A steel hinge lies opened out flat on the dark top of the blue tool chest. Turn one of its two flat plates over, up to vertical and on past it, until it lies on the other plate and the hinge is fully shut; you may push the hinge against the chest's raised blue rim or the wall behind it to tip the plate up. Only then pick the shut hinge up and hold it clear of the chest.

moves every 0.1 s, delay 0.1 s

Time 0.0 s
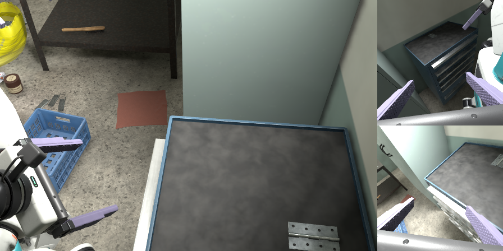C547 R458651358542566562552539424128e410673285 L406629461564559451436506423128e339651530

hold
R500498500 L500498500
R500493500e500493500 L500493500e500493500
R500487500e500487500 L500487500e500486500
R500481500e500481500 L500481500e500481500
R500477500e501477500 L500477500e501477499
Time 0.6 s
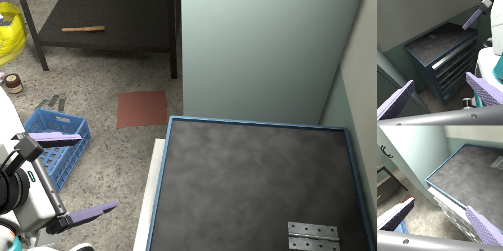C547 R458647358542566562552539424128e410670285 L406625461564559451436506423128e339648529

R500475500e501475500 L500475500e502476499
R500476500e500476500 L500476500e501477499
R500480500e500480500 L500480500e500480500
R500481500e500481500 L500481500e500481500
R500480500e500481500 L500480500e500480500
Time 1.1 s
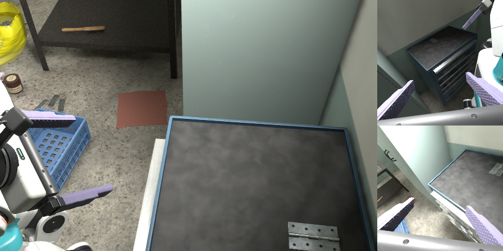C547 R458635358542566562552539424128e410657285 L406613461564559451436506423128e340636529

R500479500e500480500 L500480500e500480500
R500480500e500480500 L500480500e500480500
R500481500e500481500 L500481500e499481500
R500482500e500482500 L500482500e500482500
R500482500e500482500 L500482500e500482500
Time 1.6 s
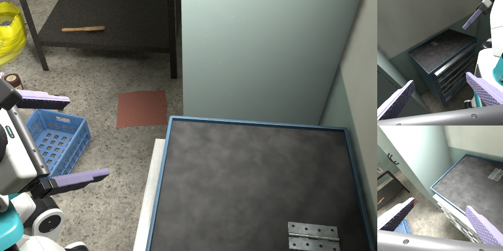C547 R458623358542566562552539424128e410644285 L406601461564559451436506423128e339623529

R500482500e500482500 L500482500e500482500
R500483500e500483500 L500483500e499482500
R500485500e499485500 L500485500e499484501
R500489500e498489500 L500489500e498487502
L500495500
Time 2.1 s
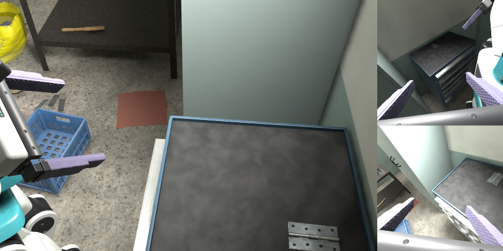C547 R458614358542566562552539424128e410636285 L406592461564559451436506423128e339614529

hold
hold
hold
hold
R510505500499502501500
R521511499497503502500
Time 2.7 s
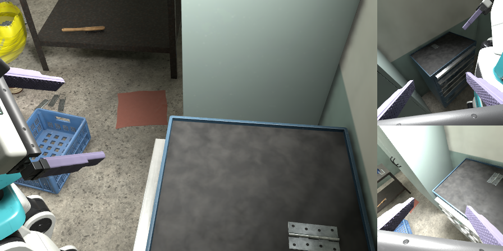C547 R458614358542566562552539424128e409636285 L406592461564559451436506423128e339614530

R533518498496505503500
R542523497495507503500
R545526497494508503500
R546526497494508503500
R546526497494508503500
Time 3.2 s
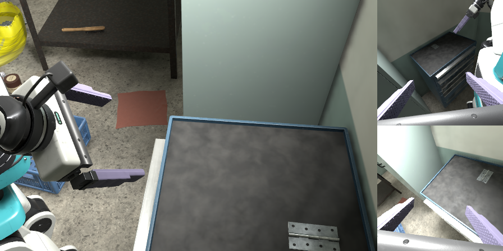C547 R476624357544573553542535416128e414633285 L406592461564559451436506423128e339614530

R546526497493508503500
R546525497493508503500
R547525497494508503500
R546526496494508503500
R546525496494508502500e532494509
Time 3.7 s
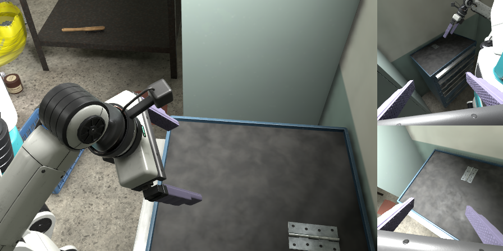C547 R501639355545581537527527408128e425625287 L406592461564559451436506423128e339614530

R546525497494508502500e535498511
R546525497494508503460
R546525497494509503460
R546525497494508503460
R546525496494508503500
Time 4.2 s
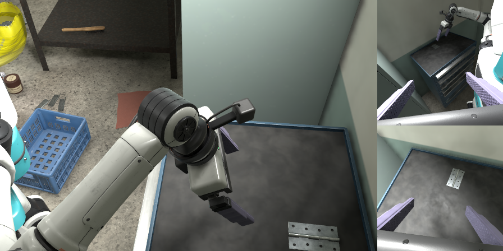C547 R526653354543588521512518402128e445624294 L406592461564559451436506423128e339614530

R547524496494508502474
R546524497494508502500
R545524497494508502500
R542523497494508502500
R537520498495507502500
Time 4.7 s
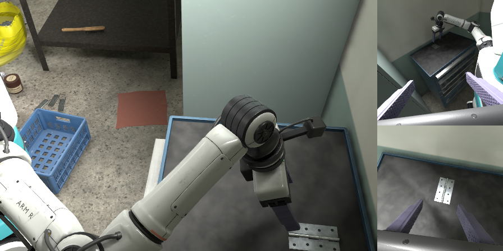C547 R550667352539592506497507400085e468638311 L406592461564559451436506423128e339614530

R530516498495505502500
R522511498496504501500
R512505499
hold
R501499499
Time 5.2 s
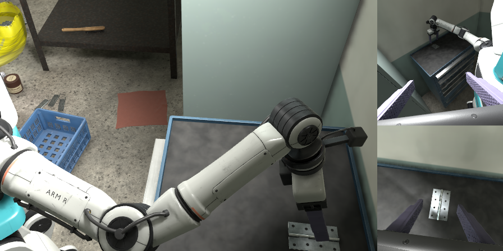C547 R564675351535594496489500401085e479643326 L406592461564559451436506423128e339614530

hold
R502501500500500500460
R509504499500500499460
R518509498500500498460
R527515497499501497500
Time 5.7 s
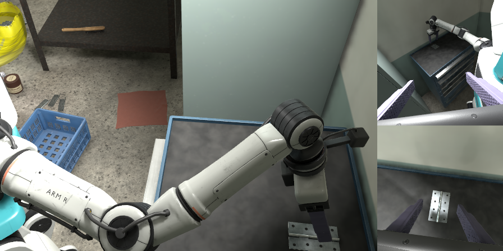C547 R566675351536593496489500401085e479644327 L406592461564559451436506423128e339614530

R532520496499501496460
R531525496499500495479
R526528497499500494500
R517525498499500495500
R509518498500500496500
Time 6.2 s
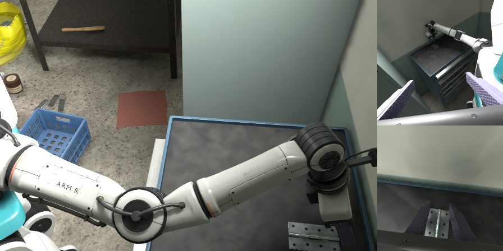C547 R582688349543590495488500401032e482647335 L406592461564559451436506423128e339614530

R503510499
hold
hold
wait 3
R500501500
R500503500
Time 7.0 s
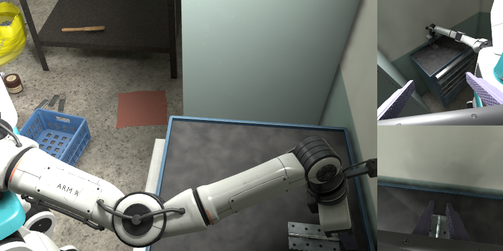C547 R583692349545589495488500401029e482648334 L406592461564559451436506423128e339614530

R500505500
R500505500
R500505500
R500505500
R500507500
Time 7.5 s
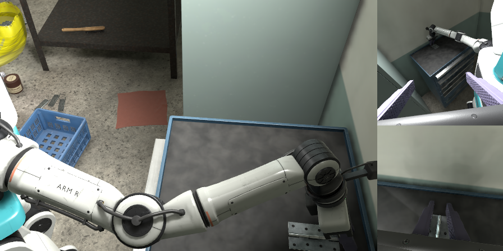C547 R583694349545589495488500401029e481649334 L405592461564559451436506423128e339614530

R501501500
R500501500
hold
hold
hold
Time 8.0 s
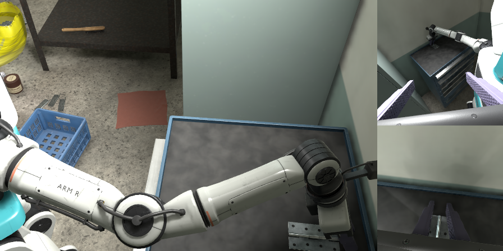C547 R584694349545589495488500401029e482649334 L406592461564559451436506423128e339614530

hold
R494501500
R487502501
R479502502500500503500
R474503504501500507500
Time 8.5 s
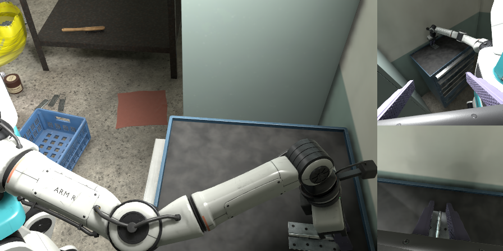C547 R580694349545589495488500401029e480649331 L406592461564559451436506423128e339614530

R470503504501501510500
R466503504501501512500
R466503505502500513500
R468504505502499514500
R473503504502499515500
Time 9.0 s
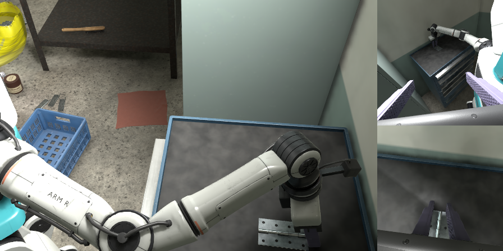C547 R562694351526596497488500401029e478648325 L406592461564559451436506423128e339614530

R479502503502500514540
R487497502501497511540
R491491502501494509540
R483487507500489508540
R471489513500485507540
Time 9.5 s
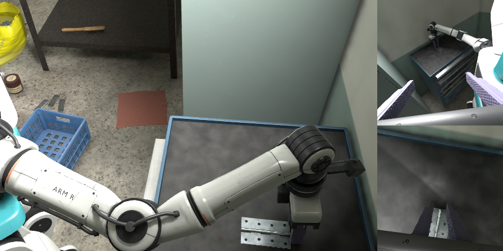C547 R555692353509600500494500400036e480647330 L406592461564559451436506423128e339614530

R468493514500483506540
R471497513500484505540
R482499509500490503540
R493500503500497502540
R499500500500500501527
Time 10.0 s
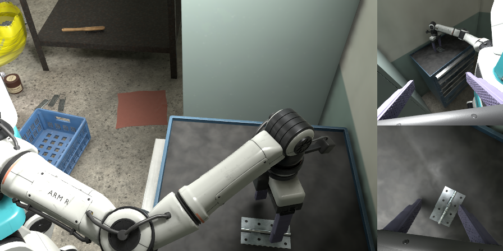C547 R541689359500600500519500402109e478647326 L406592461564559451436506423128e339614530

hold
hold
hold
hold
hold
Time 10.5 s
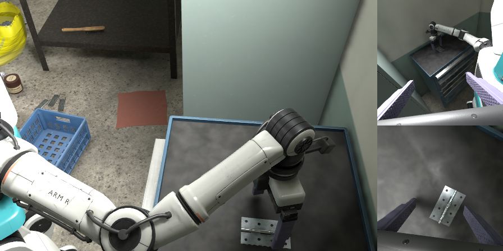C547 R541689359500600500519500402118e478647326 L406592461564559451436506423128e339614530

hold
R500500500500483500500
R500500500500466500500
R501500500500456500500
R500500500500451500500
R500500500500449500500
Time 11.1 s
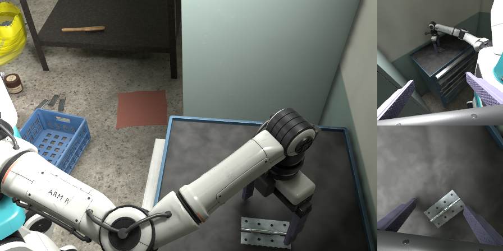C547 R542690359500600500565500424118e478646326 L406592461564559451436506423128e339614530

R500501500500452500500
R500505500500463500500
R500508499500476500500
R500509499500486500500
R500508500500491500500
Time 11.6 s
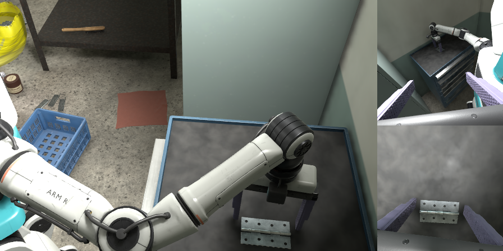C547 R542692358500600500599500485118e478646325 L406592461564559451436506423128e339614530

R500505500
hold
hold
hold
R500502500
R499504500
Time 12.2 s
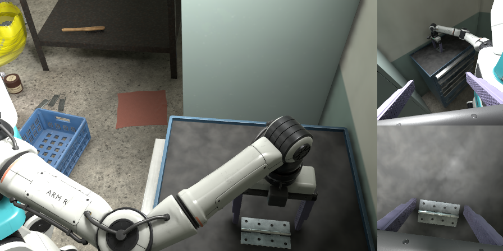C547 R542694358500600500599500488118e477646324 L406592461564559451436506423128e339614530

R499505500
R500505500
R500506500
R500508500
R500500500
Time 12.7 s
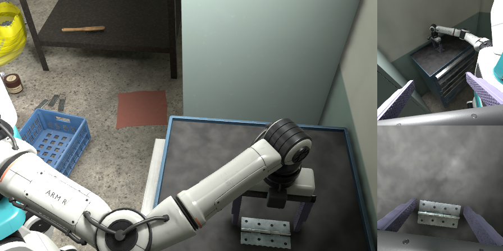C547 R541695359500600500599500488117e477646324 L405592461564559451436506423128e339614530

hold
hold
hold
hold
hold
R500501500500500500494
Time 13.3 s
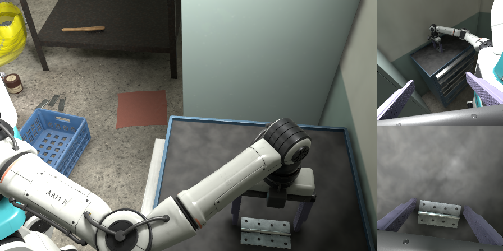C547 R541695359500600500599500488118e477646324 L406592461564559451436506423128e339614530

R500502500500500500467
hold
hold
hold
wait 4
R501501500505500500500
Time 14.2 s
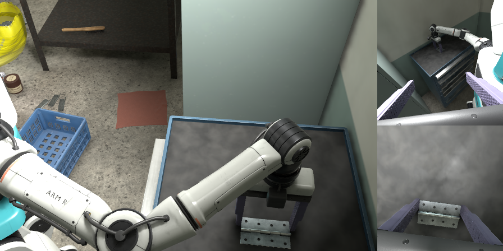C547 R541695359500600500599500488101e477646324 L405592461564559451436506423128e339614530

R501500500510500499500
R500499499515499498500
R500499500518499498500
R500498500519500498500
R500498500520500498500
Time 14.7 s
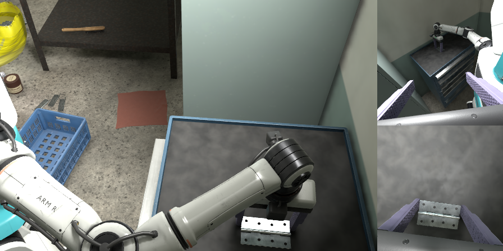C547 R541694359502598520599500489101e472644316 L405592461564559451436506423128e339614530

R500499499520500498500
R500499499519500498500
R500499499518500498500
R500499499519500498500
R500499498519500498500
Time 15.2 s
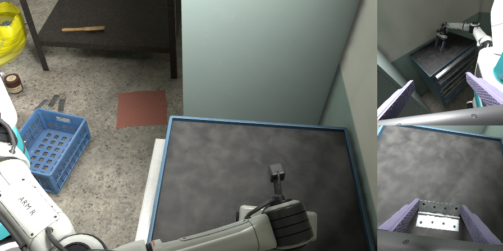C547 R541692359506582557599500489101e463634305 L405592461564559451436506423128e339614530

R500499497518500498500
R500500497518500498500
R500500497518500498513
R500500498515500498500
R500501498511500499517
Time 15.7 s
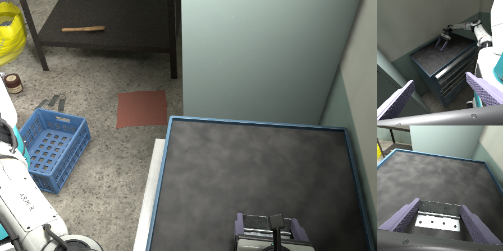C547 R541690357509556582599500489101e462635305 L405592461564559451436506423128e339614530

R500502499505500499500
hold
hold
R500499500499500500500
R500500500494500501500
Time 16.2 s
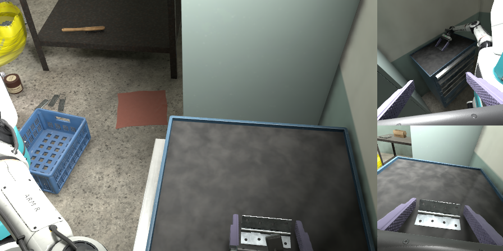C547 R541691357510550586599500489118e462636305 L406592461564559451436506423128e339614530

R500501500489500502500
R500500501485500502500
R500499500482500502500
R500500500481500502500
R500500500481500502500
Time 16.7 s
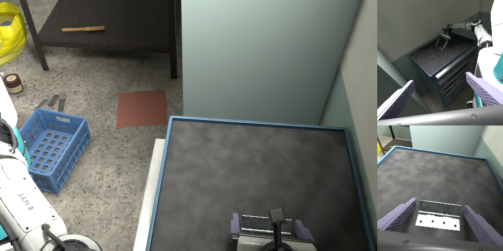C547 R541691357508570571599500489118e462632304 L406592461564559451436506423128e339614530

R500501500481500502500
R500501500481500502500
R500501500481500502500
R501501499480500502500
R501501499480500503500
